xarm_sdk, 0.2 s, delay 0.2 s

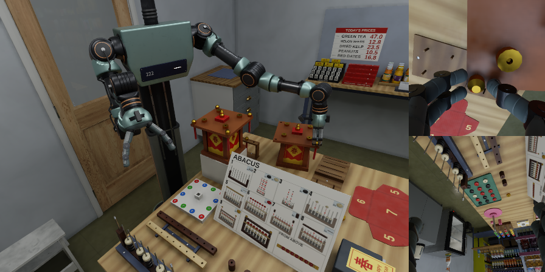R 541 -238 398, 56 0 -83, 0 100 0, 126, tips 0 -75 146, 12 74 147, -12 74 147. L 620 500 197, 8 5 -100, -59 81 -1, 22, tips 0 20 146, 12 -19 147, -12 -19 146. Base. Camera 1142 -350 795, -76 39 -52, 50 86 -8
right.set_servo_cartesian([540.9, -238.3, 398.1, -179.9, 34.3, 180.0])
right.set_gripper_position(850)
right.move_thumb(0.0, -74.9, 145.6)
right.move_index(11.5, 73.7, 146.7)
right.move_middle(-11.5, 73.7, 146.7)
left.set_servo_cartesian([620.2, 500.3, 196.5, -179.5, 5.4, -144.0])
left.set_gripper_position(150)
left.move_thumb(0.0, 20.3, 145.9)
left.move_index(11.5, -18.9, 146.6)
left.move_middle(-11.5, -19.1, 146.4)
base.move(0.0, 0.0, 0.0)

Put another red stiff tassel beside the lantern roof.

right.set_servo_cartesian([540.8, -238.2, 398.1, -179.9, 34.3, 180.0])
right.move_index(11.5, 73.6, 146.8)
right.move_middle(-11.5, 73.6, 146.8)
left.set_servo_cartesian([614.6, 498.5, 216.0, -179.5, 5.4, -144.0])
left.set_gripper_position(189)
left.move_thumb(0.0, 23.3, 145.9)
left.move_index(11.5, -21.9, 146.5)
left.move_middle(-11.5, -22.1, 146.4)
base.move(0.0, -0.1, 0.0)
